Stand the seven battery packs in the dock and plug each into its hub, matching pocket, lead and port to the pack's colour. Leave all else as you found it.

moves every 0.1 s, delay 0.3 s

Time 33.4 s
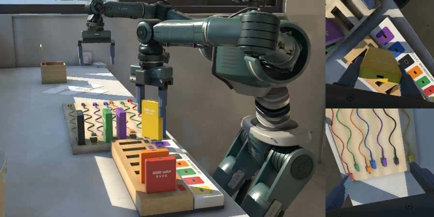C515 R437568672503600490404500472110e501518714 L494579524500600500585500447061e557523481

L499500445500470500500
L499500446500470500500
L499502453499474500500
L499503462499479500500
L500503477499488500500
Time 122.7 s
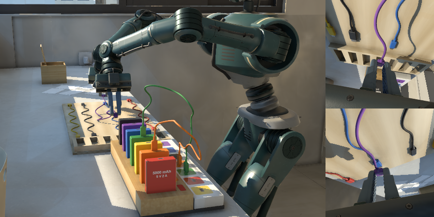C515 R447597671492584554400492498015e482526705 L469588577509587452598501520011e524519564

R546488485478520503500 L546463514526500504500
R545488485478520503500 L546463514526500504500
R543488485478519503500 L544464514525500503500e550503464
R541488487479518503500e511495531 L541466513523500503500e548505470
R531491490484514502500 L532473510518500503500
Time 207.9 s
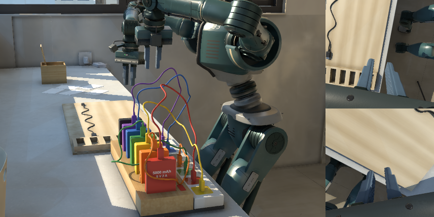C515 R467587664496600497413498549020e471519740 L491560595495598519597500523022e551516538

R463509510521481497500 L457539475471499493500e449498539
R463508509521481497500 L457538475470499494500
R462508509521481497500 L457538475470499494500
R461508509522481498500 L457538476471499493500
R461508509522481498500 L459537477472499494500
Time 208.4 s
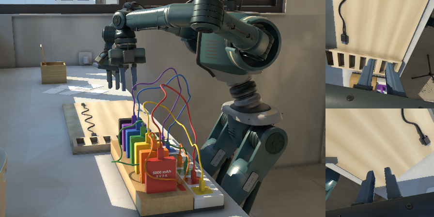C515 R451591668498596527403492522020e468520727 L473577584507597477597499525022e531514551

R463507508521481498500 L466534482477500495500
R465508508519482498500 L476530487483500497500
R472511506515486498500 L487522493491500499500
R481515503510490499500 L495515497
R490514501505494500500 L499507499499501500500
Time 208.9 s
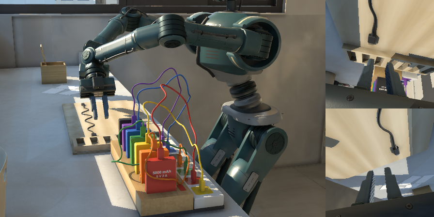C515 R429595673486577562402497482020e467526703 L452597571520573434596499528022e506531581

R496511500502498500500
hold
R500502500
hold
hold
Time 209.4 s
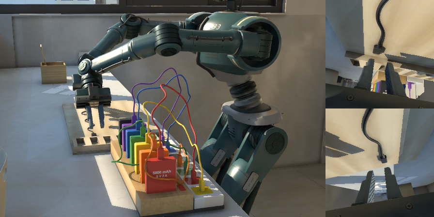C515 R424601674481571568404501473020e467532697 L450600571520570432596500527022e505535584

R496503502 L497503501
R493507504 L495507501
R491511505 L494511502500501500500
R492513504 L494513501
R495511502 L496511501
R498509501 L499508501
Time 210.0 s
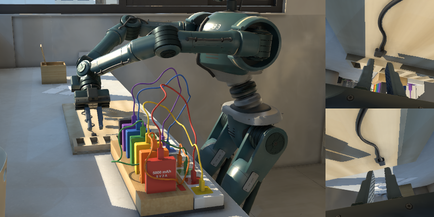C515 R422604675481571568404500473020e467534697 L449603571519570432596500527022e504537586

R500505500 L500504500
hold
hold
hold
R500500500500500500480 L500501500500500500477
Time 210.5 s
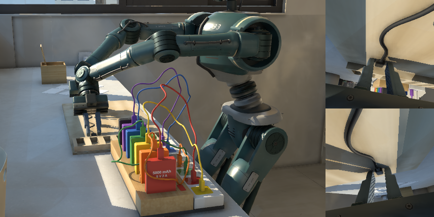C515 R420608676481571568404500473020e467537696 L448606571519570431596500526022e503540588

hold
hold
hold
hold
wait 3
R500497499 L500498500
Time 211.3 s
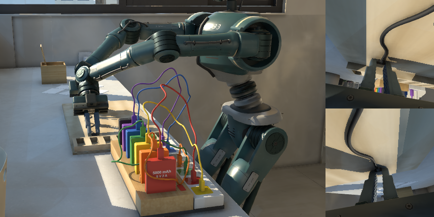C515 R420608676481571568404500473012e467537696 L448606571519570431596500526014e503540588

R500493498 L500493501
R502485495498500500500 L502485504502499501500
R504477491495501499500 L507479509504497503500
R507471487489502498500 L516479513507492506500
R511469483482503497500 L526483518511486509500
R513468480476504496500e500472529 L534487521515483511500
R515468477473505496500 L538488523517481513500
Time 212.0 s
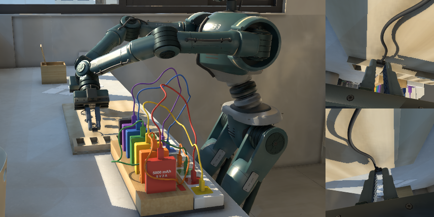C515 R422600673482574565404500474012e467530699 L450600574518574435596502529014e505533582

R515468475472505496500 L539489524518479513500e528480458
R515468476472505495500 L539489524518479513500e531485459
R515467476472505495500 L538490524518480513500
R515466476472505495500 L538489524518480513500
R514466476472504495500 L537489524517480513500
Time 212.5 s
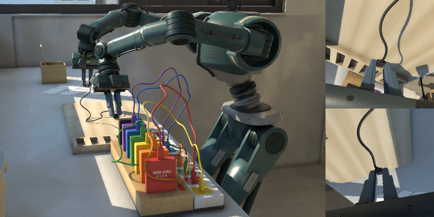C515 R428585663491595531402496481012e467521712 L466594585516590461582510556014e515523565

R513467477473504495500 L535489523517480513500
R511472481478504496500 L528491519515484511500
R508480487485503497500 L520494513511488507500
R504489493491501499500 L511496507506493504500
R501497497 L504499503
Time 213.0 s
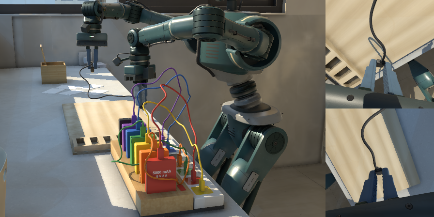C515 R437566649501597477400499492012e469519730 L487588599498600497552504585014e538521544

R500500499499500500500 L501500501
hold
R500500500
hold
hold
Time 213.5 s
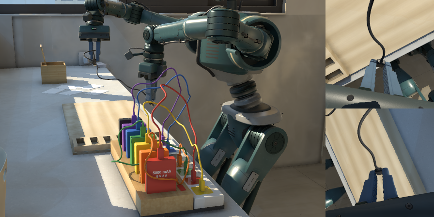C515 R438562646502594466400500494012e469520733 L491587602492600504544500590014e541521542

B500501502
B502504511
B504510526
B507517542
B509523556
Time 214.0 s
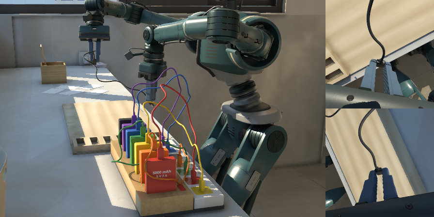C515 R438562646502594466400500493012e469520732 L491587601492600504544500590014e541521541

B510526565
B510528570
B510528570
B510527566
B509523558
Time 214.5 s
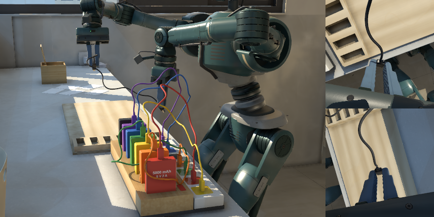C515 R443562614508594467403500477012e459520705 L502587579492600502529500596014e562521528

B508518547
B505513533
B502506516
hold
hold
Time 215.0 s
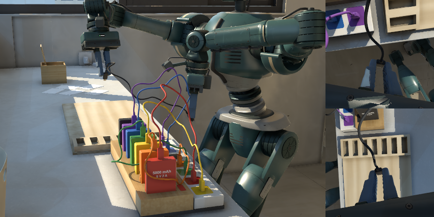C515 R458562572515594470410500456012e453520664 L524587551491600501507500600014e593521515

hold
hold
hold
hold
R504501492496502498500 L498501494499498504500
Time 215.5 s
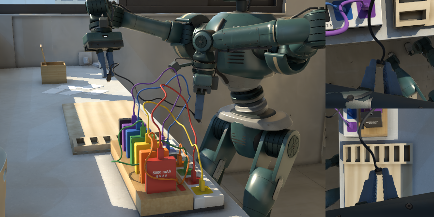C515 R461562568516594470412500453012e453520659 L527587549492600500504500600014e597521514

R511503481491504496500 L495501485499496510500
R520506467484508494500 L492503473499492517500
R526508456479511492500 L489503463498489524500
R527509454477511491500 L487503457497488527500
R524512458479510492500 L486502456496487528500
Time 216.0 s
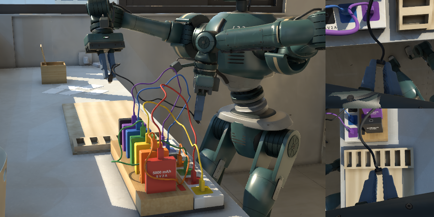C515 R463562564518591464410500456012e453521659 L526587546485599499501501600014e601523514

R516519469486507494500 L486503458496487527500
R509524481492503497500 L485505462497489524500
R504521490 L482509471498493517500e506512501
R502515496e501502496 L480513482499496509500
R500508499e501498497 L483511490499498504500
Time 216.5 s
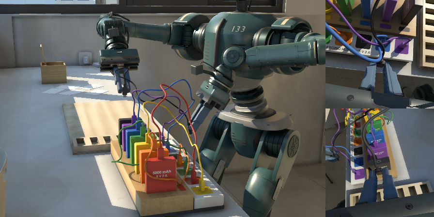C515 R475569543520571432404500472012e452531655 L520588524444581486478502598014e623533514

Re500498500 L489509496
L495505499
L498502500
hold
hold
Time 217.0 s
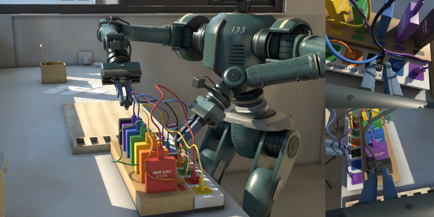C515 R476576540520569430404500473012e453533653 L511594515432570479471500596014e620537513

hold
hold
hold
R499499501
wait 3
R498500501
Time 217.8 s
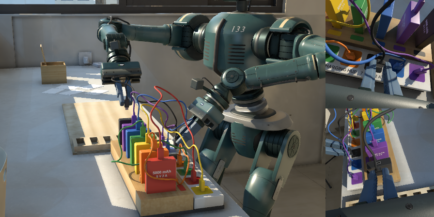C515 R476576541520569430404500473012e452533653 L511594515432570479471500596014e620537513

R496499503
R494499504
R495499504
R497500503
R499500501
hold
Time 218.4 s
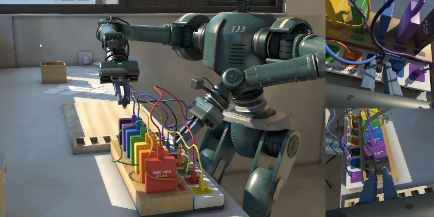C515 R474575542520569430404500473012e452533655 L511594515432570479471500596014e620537513

hold
hold
R504500502
R507499504
R509498504
R508499504
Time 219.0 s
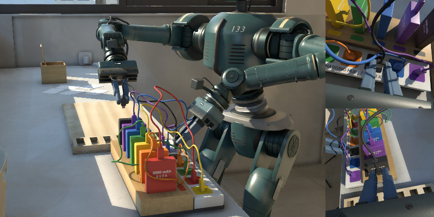C515 R474575542520569430404500473012e452533655 L511594515432570479471500596014e620537513

R505499502
hold
R500500500
hold
R500500499 L500500499
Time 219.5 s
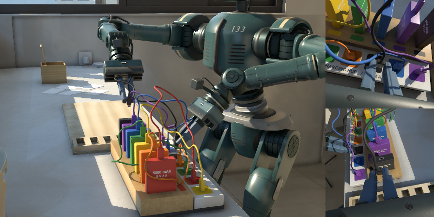C515 R478575544520569430404500473012e452532656 L511594515432570479471500596014e620537513

R500500495 L499500497500501500500
R501501489 L497501495
R503504483 L496503493
R503506479 L497505494500501500500
R503508480 L498504496
R502508483 L499502498
R501506490 L500503500
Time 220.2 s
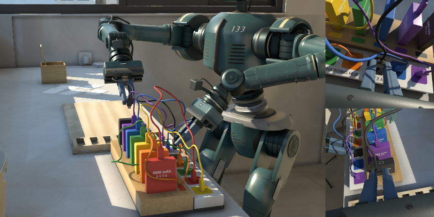C515 R478575540520569430404500473012e453533652 L510595513432570480472500596014e619537513

R500503495 L500504500
R500503498 L500505500
R500505499 L500506500
R500506500 L500509500
R500506500 L500512500
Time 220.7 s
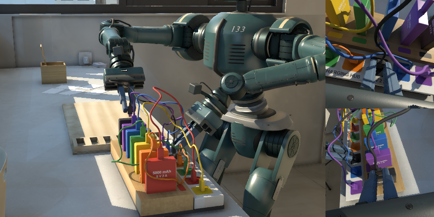C515 R479579533520569430404500473012e455535645 L510597512432570481473500596014e619538513

R500508500 L500511500501500499500
R499510500501499499500
R499510500
hold
hold
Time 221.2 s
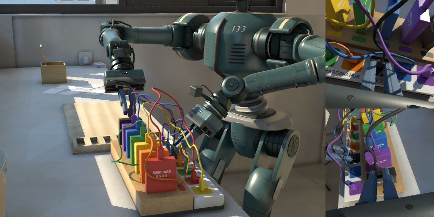C515 R479580533519568429404499473012e455536645 L510598512430569480473501596014e619540513

L499515499
L499520499
L499518499
R500510500 L500515500
R500515499 L500509500
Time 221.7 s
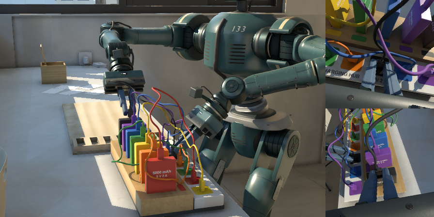C515 R479581533521567429404500472012e455537645 L510599512430569480473500596015e619540513

R500519499 L500502500
R500518499 L500501500
R500515501
R499509501
R500502501
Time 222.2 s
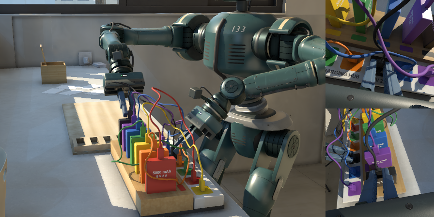C515 R479582532521566428404499472012e455538645 L510599512431570480473500596014e618540513

R500501501
hold
hold
R500501501501500500515 L501501500500500499515
hold
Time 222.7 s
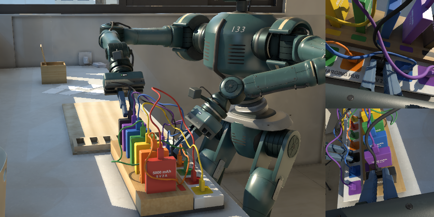C515 R479582532521568430404500472012e455537645 L510599512431570481473500596014e618540513

hold
hold
R500499501 L500499500
R499498501 L501498500
R498493505 L505494501
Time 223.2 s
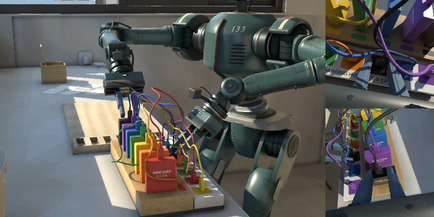C515 R479582533521569431404500472027e455537645 L510600512432571481473500596029e618540513

R497486510 L511489503
R496478516 L520482505500500499500
R493469522 L529477507501501497500
R487465528 L540478508501504491500
R477468534e493489537 L550484510502507483500
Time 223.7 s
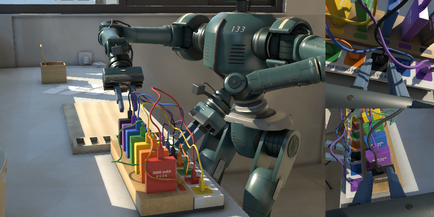C515 R478576537520569431404500472027e454534649 L515595513432571481473501596029e624538514

R468476537500500500500e494494539 L556490511502510477500
R462484539e495501540 L559494512503512474500
R465491534e497505532 L552496511503511476500
R473495525e499504522 L538497507503508482500
R484497514e500502512 L522499503502505489500
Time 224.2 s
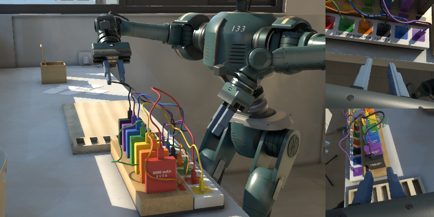C515 R467562552520569430404500472027e451530663 L537587518451586489484503599029e638535519

Re500500504 L509500501
L502500500
hold
hold
R500500500
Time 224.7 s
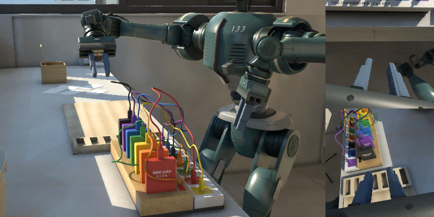C515 R457560562520569430404500472027e450531674 L551586521470595497495502600029e642534522

hold
L500501500
hold
hold
L499500500
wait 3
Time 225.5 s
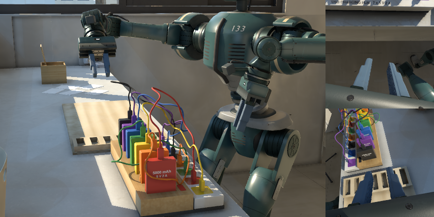C515 R457560561520569431404500472027e450531674 L551586521471595497495502600029e642534522

hold
hold
hold
hold
hold
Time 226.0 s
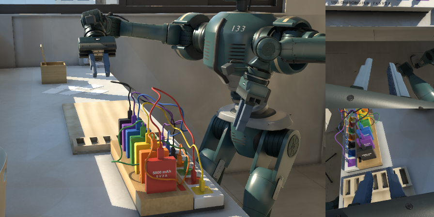C515 R457560561520569430404500472027e450531674 L551586521470595497495502600029e642534521

hold
hold
hold
hold
hold
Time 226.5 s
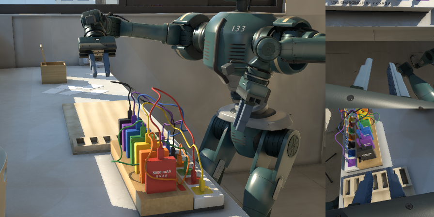C515 R457560561520569430404500472027e450531674 L551586521470595497495502600029e642534521

done
